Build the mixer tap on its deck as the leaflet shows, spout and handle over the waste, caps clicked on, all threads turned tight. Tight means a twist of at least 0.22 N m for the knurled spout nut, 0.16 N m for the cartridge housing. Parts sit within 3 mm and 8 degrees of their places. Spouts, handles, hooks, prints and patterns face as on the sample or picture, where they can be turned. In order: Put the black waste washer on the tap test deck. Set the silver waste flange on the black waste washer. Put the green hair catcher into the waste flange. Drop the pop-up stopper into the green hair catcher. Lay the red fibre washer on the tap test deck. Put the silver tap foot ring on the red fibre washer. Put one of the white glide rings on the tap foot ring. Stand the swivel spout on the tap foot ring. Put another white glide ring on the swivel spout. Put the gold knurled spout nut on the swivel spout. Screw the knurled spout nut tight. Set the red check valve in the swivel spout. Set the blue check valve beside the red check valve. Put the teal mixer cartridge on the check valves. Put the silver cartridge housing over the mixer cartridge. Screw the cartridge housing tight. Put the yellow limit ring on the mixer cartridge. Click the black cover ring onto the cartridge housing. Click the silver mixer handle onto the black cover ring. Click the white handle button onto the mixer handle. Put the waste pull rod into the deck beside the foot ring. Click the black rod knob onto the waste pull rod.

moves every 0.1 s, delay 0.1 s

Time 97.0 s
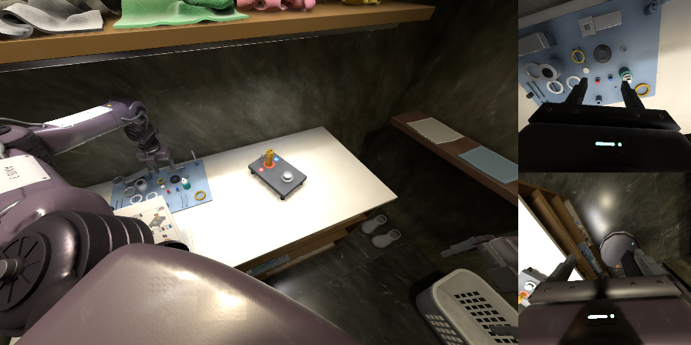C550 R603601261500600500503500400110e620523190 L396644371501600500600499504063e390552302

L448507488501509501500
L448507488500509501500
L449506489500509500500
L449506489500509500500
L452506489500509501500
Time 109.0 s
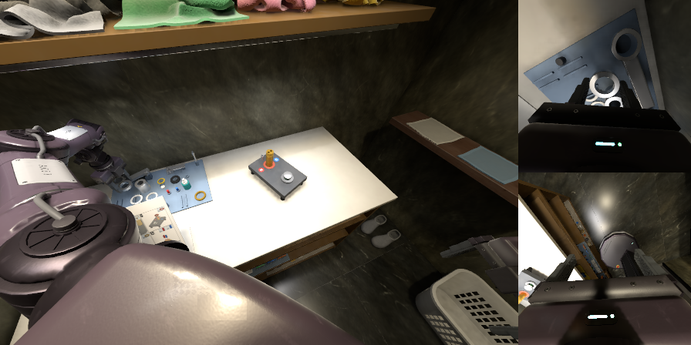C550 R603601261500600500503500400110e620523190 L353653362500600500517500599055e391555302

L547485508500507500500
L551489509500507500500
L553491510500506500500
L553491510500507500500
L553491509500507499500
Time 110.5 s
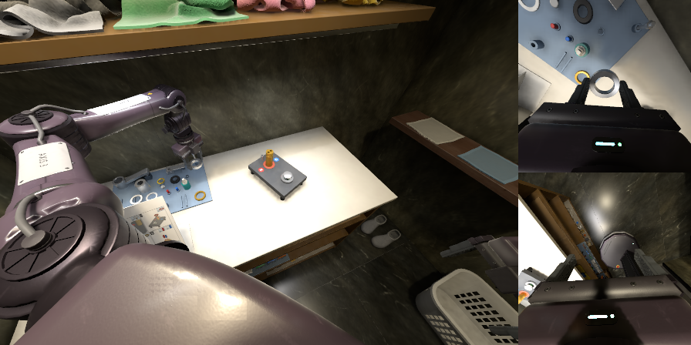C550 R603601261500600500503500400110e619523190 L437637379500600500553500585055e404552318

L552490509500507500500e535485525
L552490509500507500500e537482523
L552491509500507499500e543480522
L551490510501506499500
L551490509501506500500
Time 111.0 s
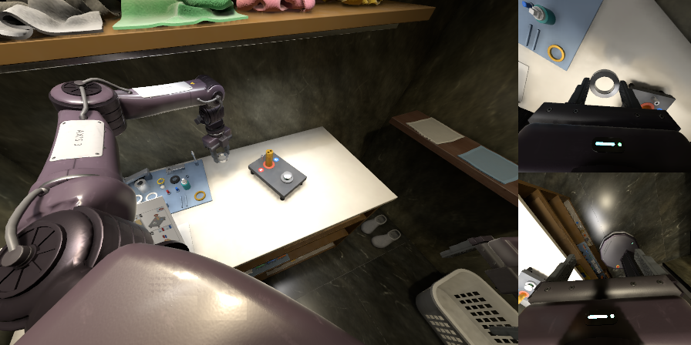C550 R602601261500600500503500400110e619523189 L462633384500600499563501578055e420544328

L551492508500507500500e551491515
L552492509500507500500e555491512
L552492510501506500500e558498509
L552496509500504500500e560506505
L548499508500503499500e561508500
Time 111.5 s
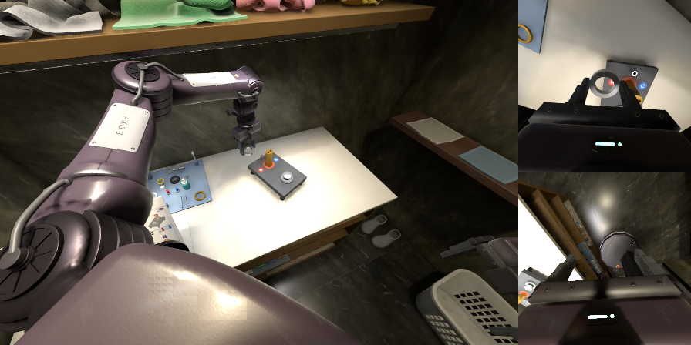C550 R602601261500600500503500400110e619523189 L494629391499600500572501569055e452541335

L543501507501502499500e559512495
L531503505e547514493
L518505502
L507507501
L501506500500501500500
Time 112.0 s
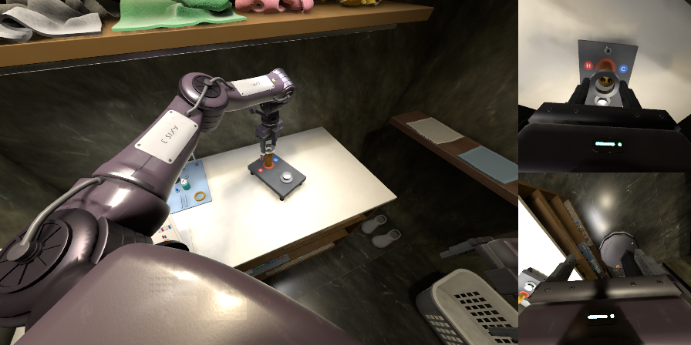C550 R602602261500600500503500400110e618523189 L511631394500600500574500568055e470545333

hold
hold
L497499497
hold
hold
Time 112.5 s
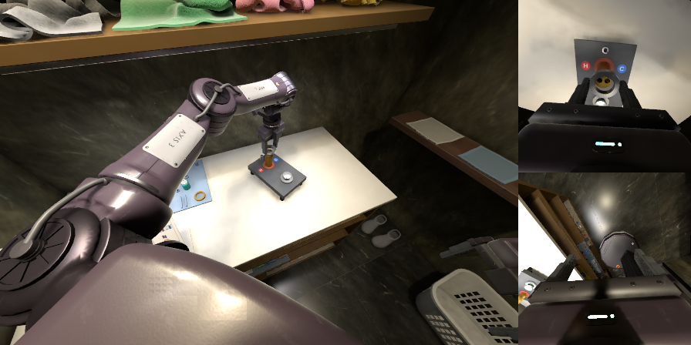C550 R602602261500600500503500400110e619523189 L512633395499600500574500567055e473547332

hold
hold
L497500497
L496500497
hold
hold
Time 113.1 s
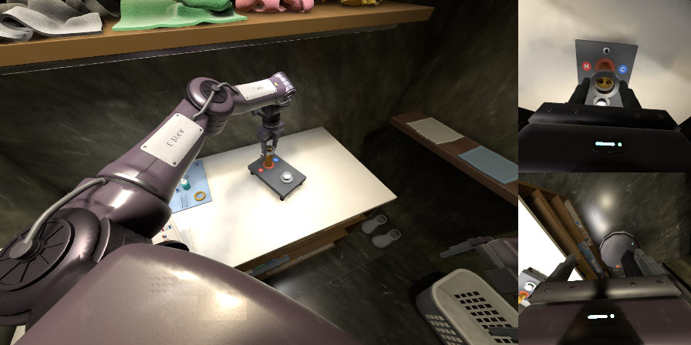C550 R602602261500600500503500400110e619523189 L511633395499600500574500567055e472547333

L498500497
L498502497
L498505497
L498505498
L499504498
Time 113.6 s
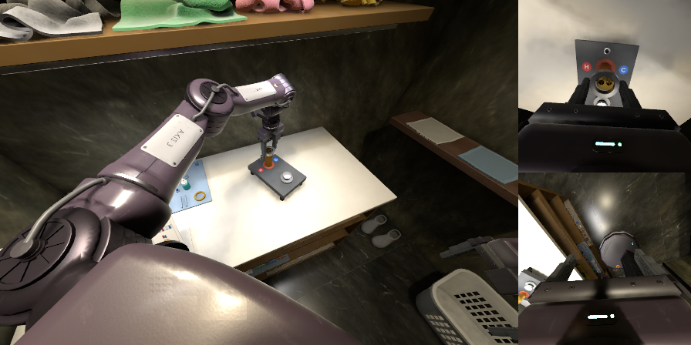C550 R602602261500600500503500400110e619523189 L511635395500600500574500567055e472548333

hold
hold
hold
L498510498
L498522498
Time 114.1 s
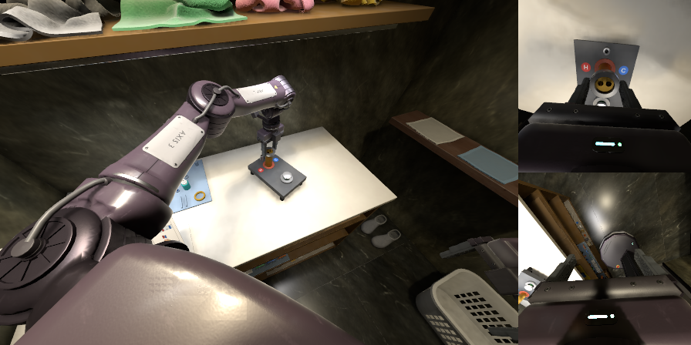C550 R602602261500600500503500400110e619523189 L512636395500600500574500567055e472549333

L498528497
L498528498
L498526498
L498522497
L498515497
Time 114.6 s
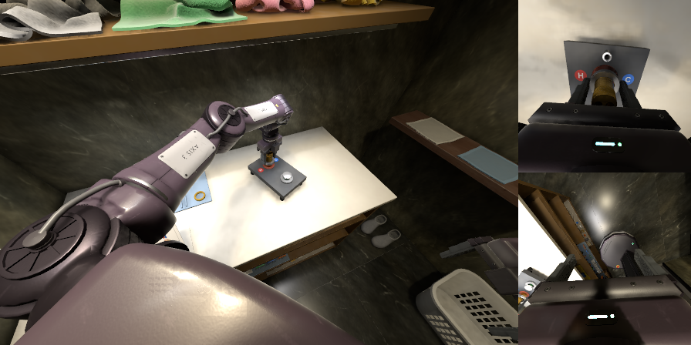C550 R602602261500600500503500400110e619523189 L511653395499600500574501567055e478560330

L498509497
L498505497
L497504497500499500510
hold
hold
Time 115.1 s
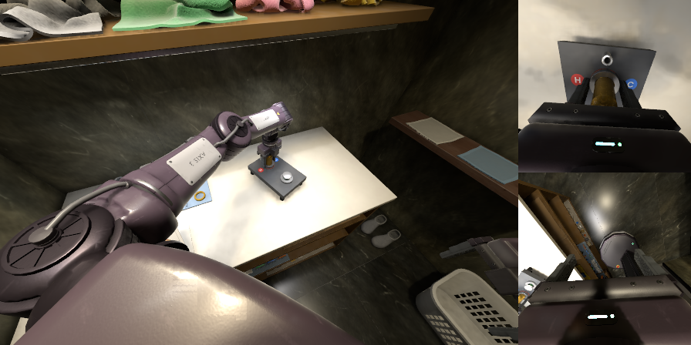C550 R602602261500600500503500400110e619523189 L511656395499600500574501567055e481563329

hold
hold
hold
hold
hold
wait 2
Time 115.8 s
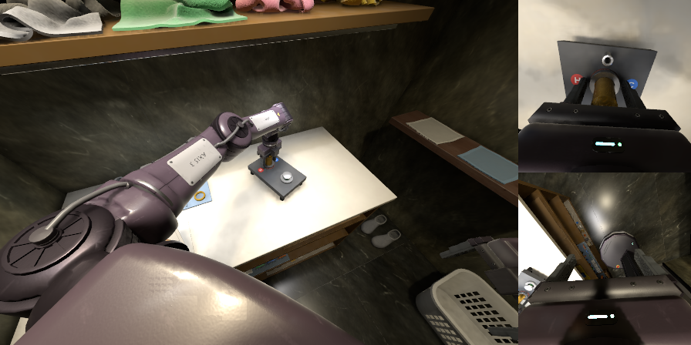C550 R602602261500600500503500400110e619523189 L511656395499600500574501567065e481564329

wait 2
L498484496e489486507
L498470496e484476509
L497460498e487474506
Re501496504 L496457497e492475504
L493459496500500500500e490477503
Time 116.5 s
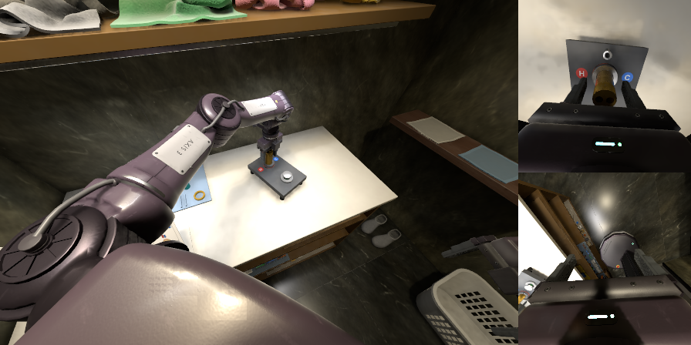C550 R602600261500600500503500400110e619523189 L512644395500600500574500567065e474553332

L489465495
L475480490499498500500
L461489487500496500500
L451497485500496500500
L447501484500496499500
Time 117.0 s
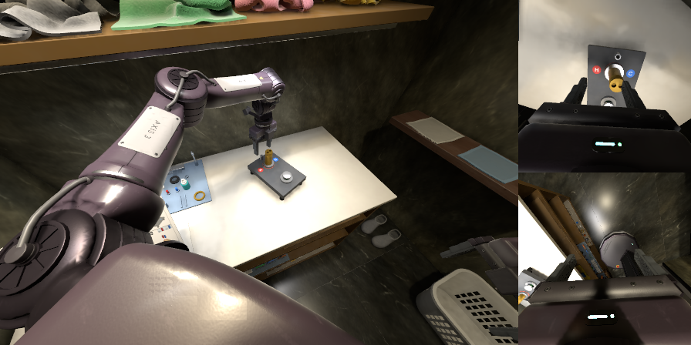C550 R602602261500600500503500400110e619523189 L499630391499600501571500570065e449542335

L447505483499496500500
L448508483499496500500
L450510484500496500500
L450510484500496500500
L449510484500496500500
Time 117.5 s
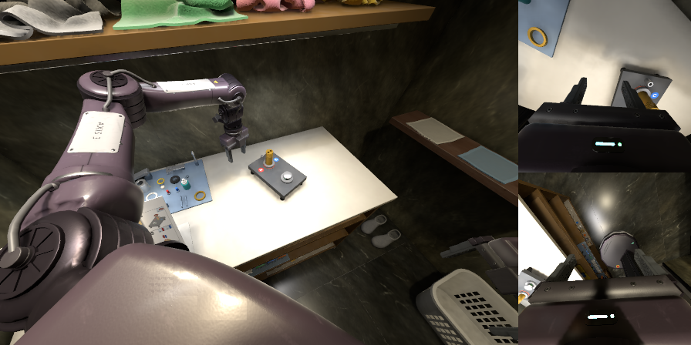C550 R602601261500600500503500400110e619523189 L471634382500600500566500575065e421544328

L448511484500496500500e465504481
L448511484500496500500
L449510484500496500500
L449510483499496500500
L449510484500496501500
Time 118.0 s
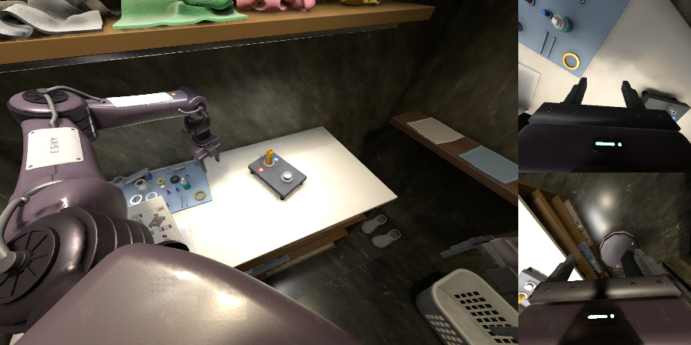C550 R602601261500600500503500400110e619523190 L443640374500600500560500580065e401547315

L449510484500496501500
L450510484500496500500
L449510484500496500500
L449510484500496500500
L450510484500496500500
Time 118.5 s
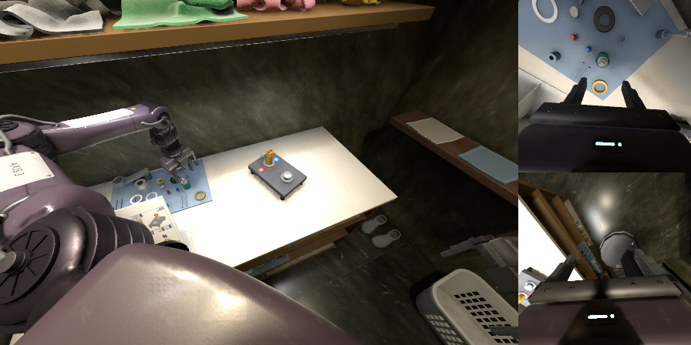C550 R603601261500600500503500400110e620523190 L418646367500600500554500584065e391552302

L450510484500495501500
L449510484500495501500
L450510484500496500500
L453511484500497500500
L459512487501497500500
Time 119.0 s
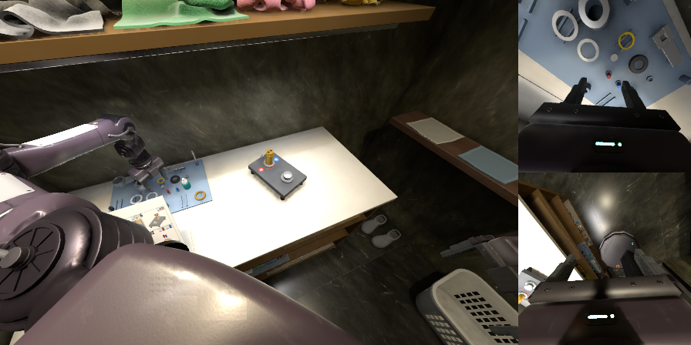C550 R603601261500600500503500400110e620523190 L390652359500600499547501588065e384555291

L473514491
L487515495500499501500
L496512498
L500508498
L501503498
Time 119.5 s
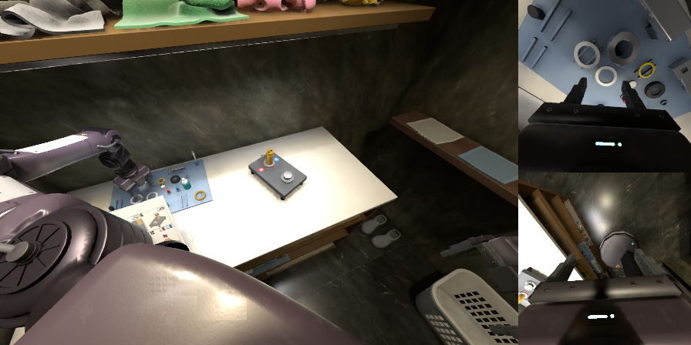C550 R603601261500600500503500400110e620523190 L377660355500600500544500590065e384555290

hold
L500499499
hold
L501500499
L501508499
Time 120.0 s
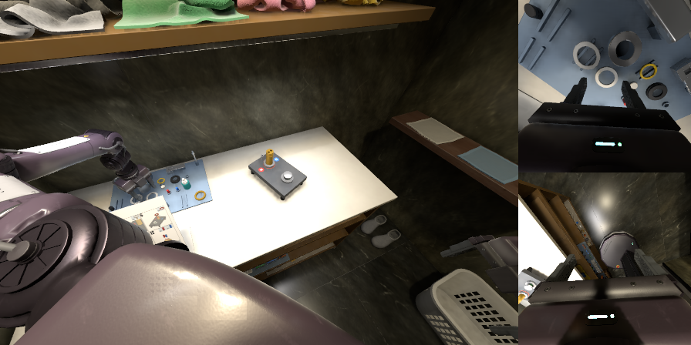C550 R603601261500600500503500400110e620523190 L377661355500600500544500590065e384555290

L501516499e505495513
L500517499
L500513499
L500507499
L500504498
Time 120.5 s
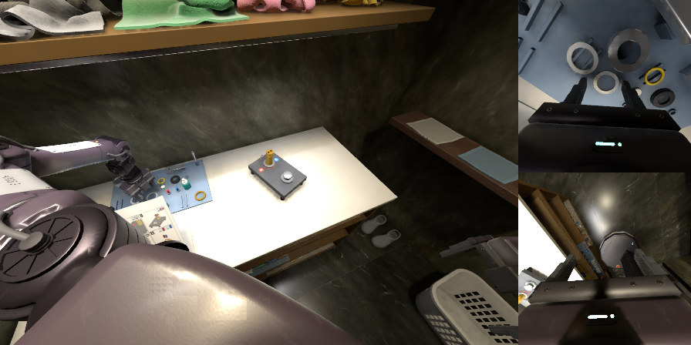C550 R603601261500600500503500400110e620523190 L377668355500600499544501590065e387554295

hold
hold
L501499500500500500460
L501499500500500500460
L500499499501500500460
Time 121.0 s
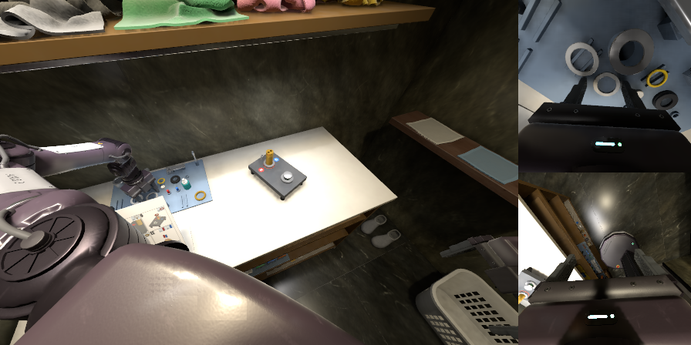C550 R603601261500600500503500400110e620523190 L377670355500600500544501590065e387554296

hold
L500498498500500500460
L501498499500500500490
L501499499500500500490
L501499499500500500490
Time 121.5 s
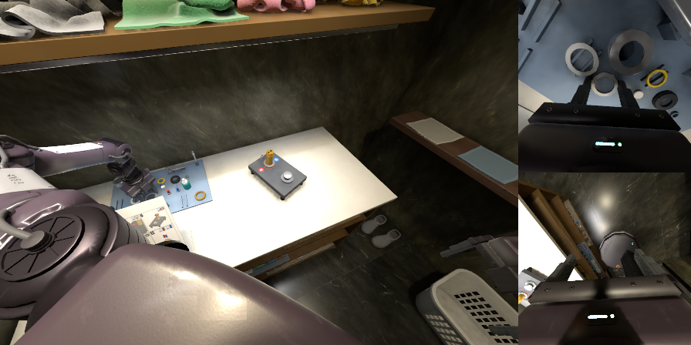C550 R603601261500600500503500400110e620523190 L377670355500600500544500590050e387554296

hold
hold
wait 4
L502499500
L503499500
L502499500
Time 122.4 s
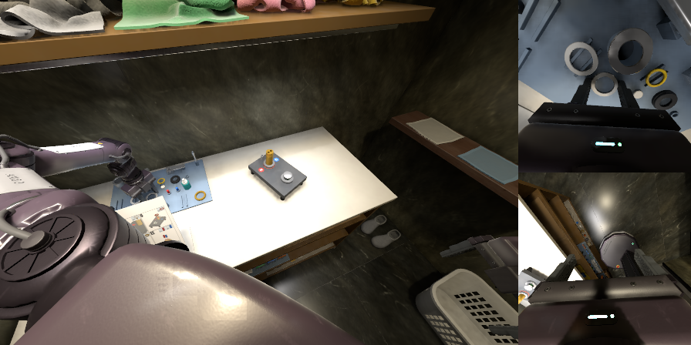C550 R603601261500600500503500400110e620523190 L377670355500600500544500590050e387554296

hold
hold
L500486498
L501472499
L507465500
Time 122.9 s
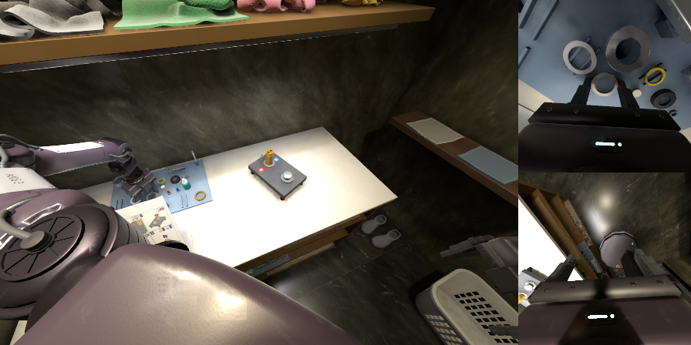C550 R603601261500600500503500400110e620523190 L378666355500600500544500590050e385554292

L516465503500501500500
L530472507500503500500
L542481512500504500500
L547487514499504500500
L549488513499504500500
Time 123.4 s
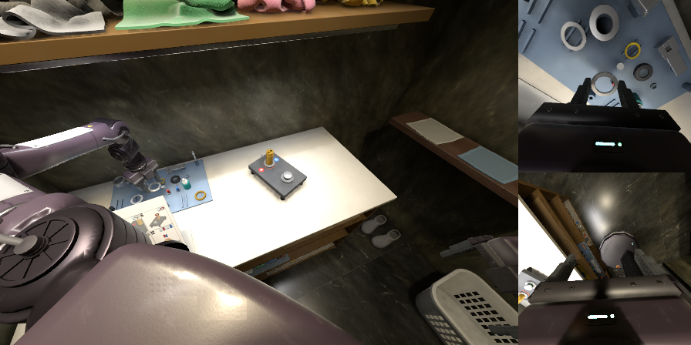C550 R603601261500600500503500400110e620523190 L392652360500600500548500588050e386553293

L550488513500504500500
L550488513500505499500
L549488513500505499500
L549489513500504500500
L550488513501504500500
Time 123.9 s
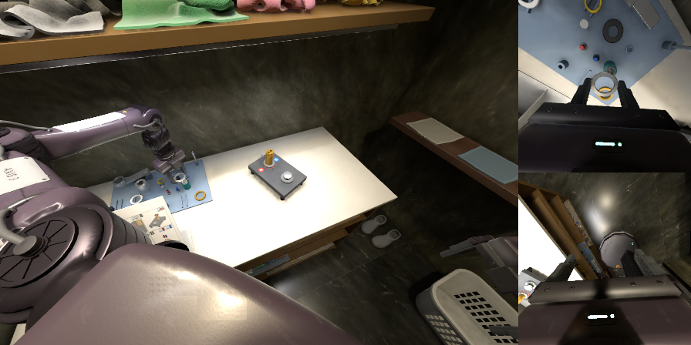C550 R603601261500600500503500400110e620523190 L416646367500600500555500584050e391553302

L550488513500505500500
L549488513500505500500
L549489513500504500500
L550489513500504499500
Re500499501 L550488513500504499500e536489527
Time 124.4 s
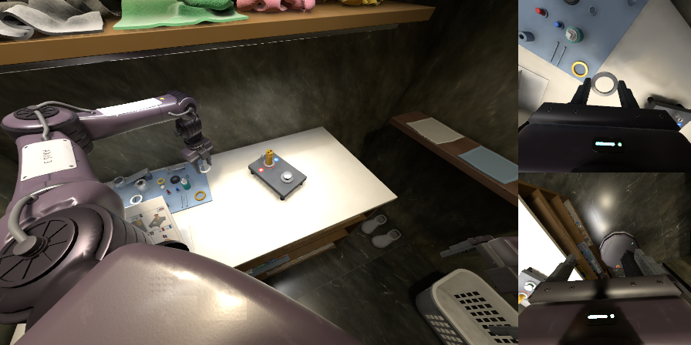C550 R602601261500600500503500400110e619523190 L446640376500600500562500579050e406551320

L549488513501504500500e539481525
L549487514501505500500e543479523
L548488513500505500500e546486521
L548488513500504500500e547492518
L549489513500504500500
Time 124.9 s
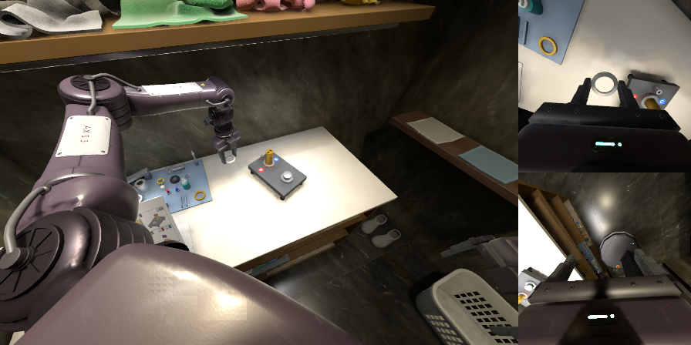C550 R602601261500600500503500400110e619523189 L473633384500600500568500573050e429542331

L549490513501504500500e552495512
L549493513501504500500e556494508
L548495513501503500500
L546498512500502500500
L540501511
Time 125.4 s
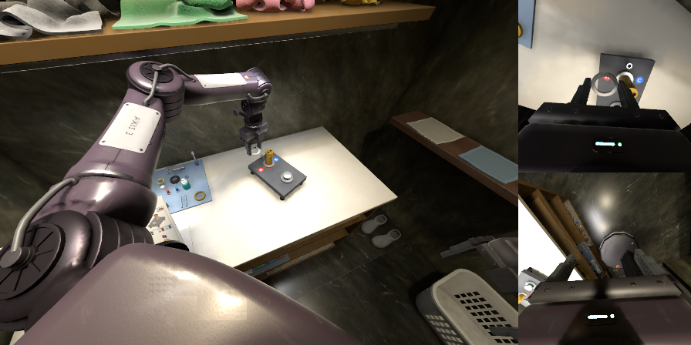C550 R602601261500600500503500400110e619523189 L500630392500600500573500568050e458542335

L529504508501501499500
L517506504501501499500
L506507501
L500506499
hold
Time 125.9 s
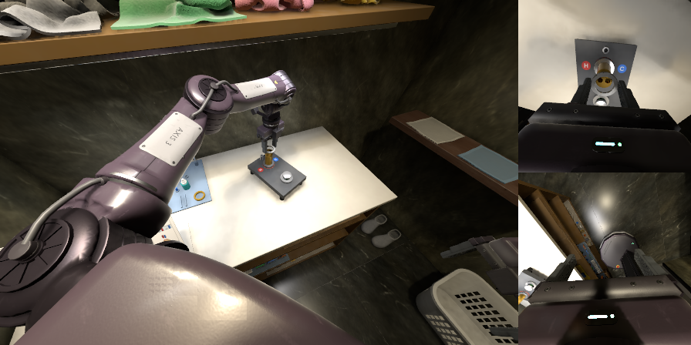C550 R602601261500600500503500400110e619523189 L512632395500600500574500567050e472546333

hold
hold
hold
hold
hold
L496500497
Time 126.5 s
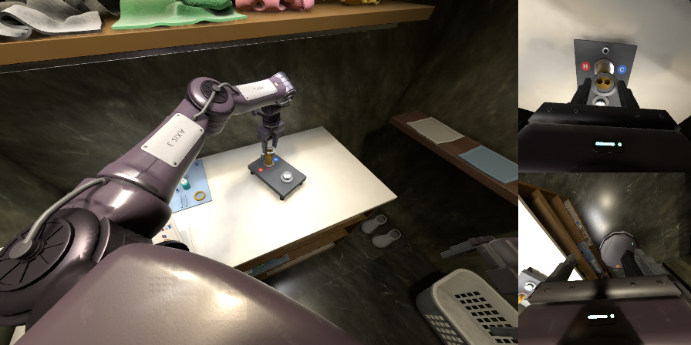C550 R602601261500600500503500400110e619523189 L512633395500600500574500567050e472547333

hold
hold
hold
L498503498
L498506498
L498506497
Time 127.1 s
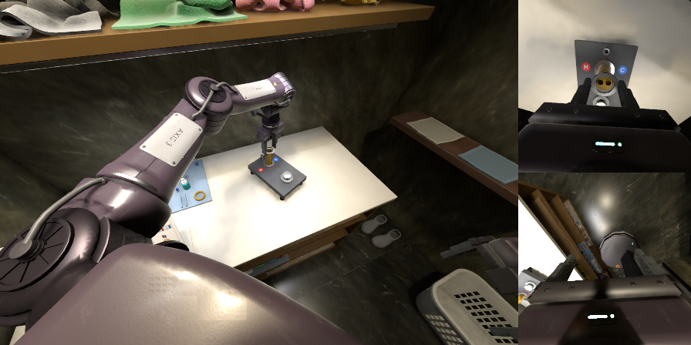C550 R602601261500600500503500400110e619523189 L511635395500600500574500567050e472548333

L498503498
L498501498
hold
hold
L498510497
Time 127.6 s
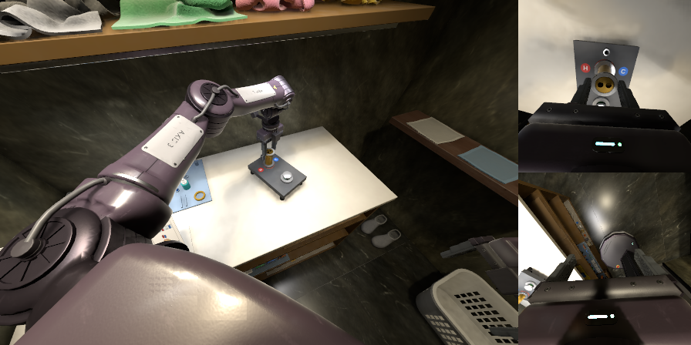C550 R602601261500600500503500400110e619523189 L511636395500600500574500567050e472548333

L498520497
L498525498
L499526498
L498522498
L498517498
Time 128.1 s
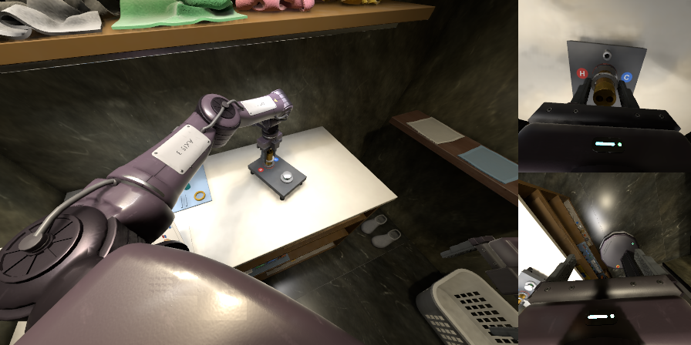C550 R602601261500600500503500400110e619523189 L511649395500600500574500567050e475557332

L498512498
L498508497
L498505497
L497503498500500500510
hold
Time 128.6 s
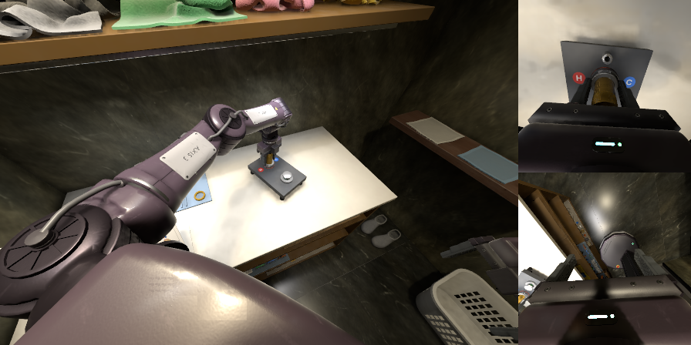C550 R602601261500600500503500400110e619523189 L511653395500600500574500567050e478560331

hold
hold
hold
L498499497
hold
hold
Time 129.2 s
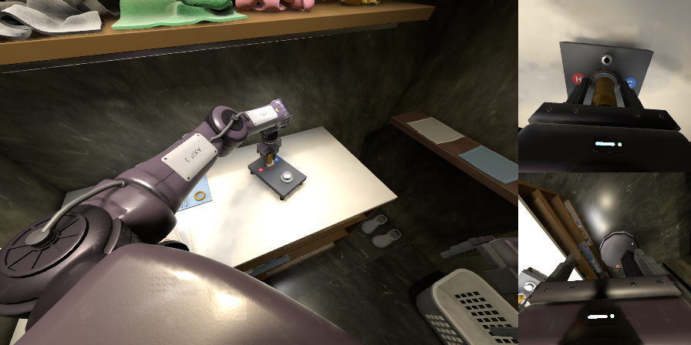C550 R602601261500600500503500400110e619523189 L511654395500600500574500567060e478561330

hold
L498485497
L498471497
L497460497
L496458496
L491462496500498500500
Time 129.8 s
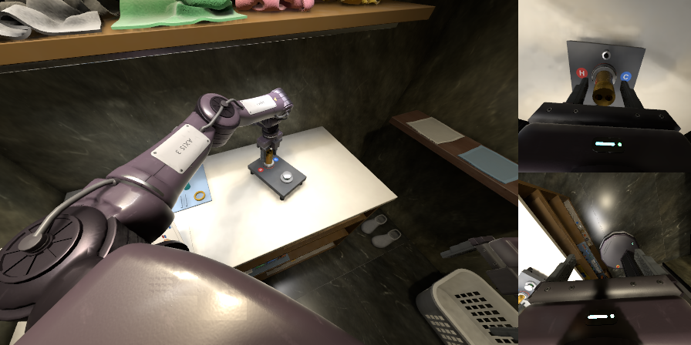C550 R602601261500600500503500400110e619523189 L511643395500600500574500567060e473553332

L483471495500496500503
L468483494499492500500
L455493492499489500500e454489504
L447499491500487500500
L445501491500486500500
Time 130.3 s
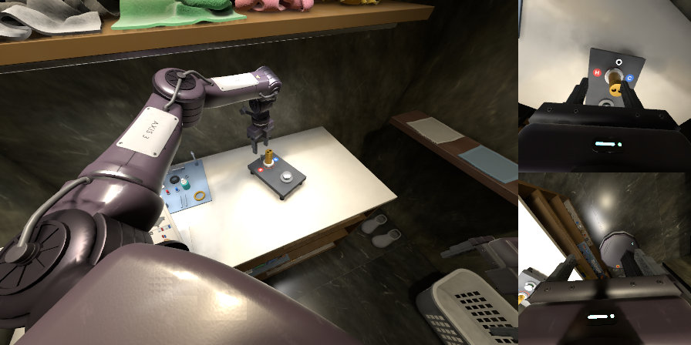C550 R602602261500600500503500400110e619523189 L496630392500600500564500577062e448542335

L445503491500487500500
L446505492500487500500
L447506492500487500500
L447507491499488500500
L447506491499488500500
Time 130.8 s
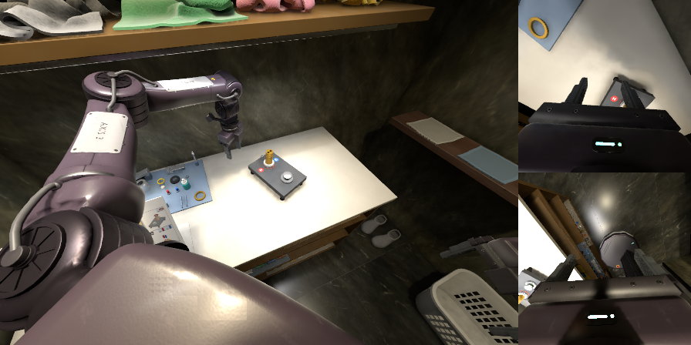C550 R602602261500600500503500400110e619523189 L467633389500600500543500590063e423544329

L446506491500487500500
L447506491500487500500
L447506491500487501500e475503484
L447506491500488501500e478501484
L447506492500488500500
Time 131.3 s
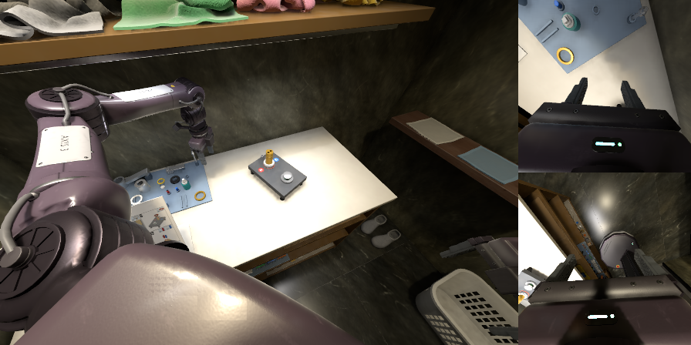C550 R602601261500600500503500400110e620523189 L440637385500600500522500598063e409546321

L447506492500487500500
L447506491500487500500
L448506491500488500500
L447506491500488501500
L447506491500487501500
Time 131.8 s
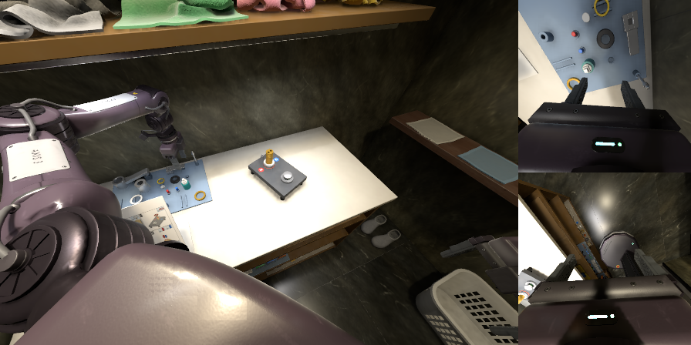C550 R603601261500600500503500400110e620523190 L408641380500600499496501600063e397550310

L448506491501487500500
L448506491501487500500
L448505491500487501500
L451505492500488501500
L456505493500490500500
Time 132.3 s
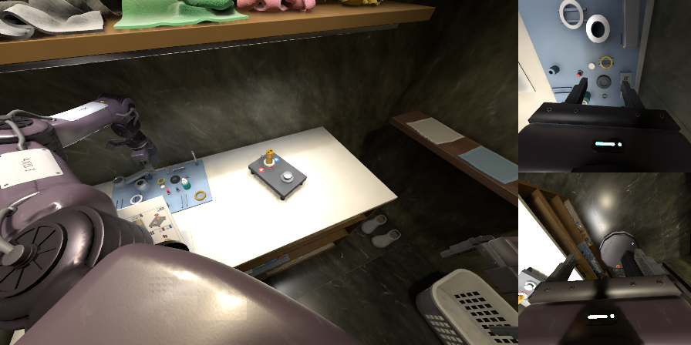C550 R603601261500600500503500400110e620523190 L380644376500600500472500596063e395552308

L468505494500493500500
L480506497501495501500
L490507497
L497506497500499500500
hold
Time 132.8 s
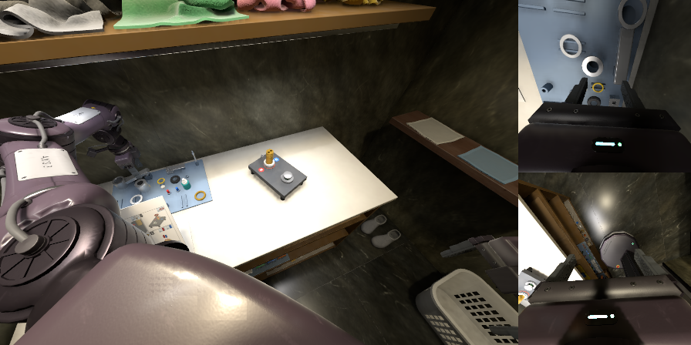C550 R603601261500600500503500400110e620523190 L366649374500600500462500592063e397554311

L501500499
hold
hold
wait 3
L503498499
hold
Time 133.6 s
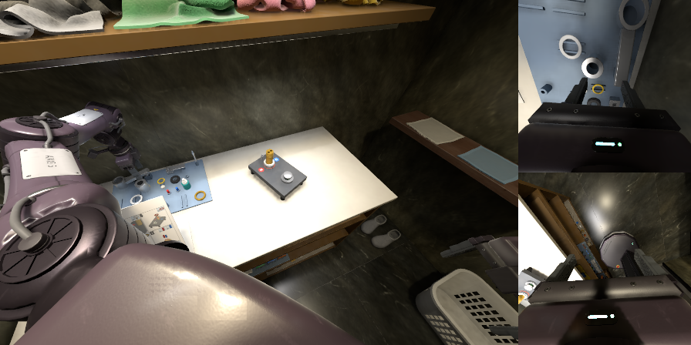C550 R603601261500600500503500400110e620523190 L366649374500600500462500592063e398554311

L502498499
hold
hold
hold
B494505500
B483514500
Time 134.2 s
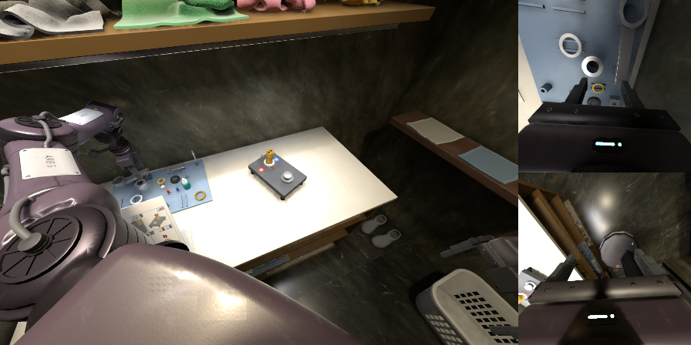C550 R602601261500600500503500400110e619523189 L367649374500600500462500592063e397554311

B470525500
B463531500
B460533500
B464530500
B473523500
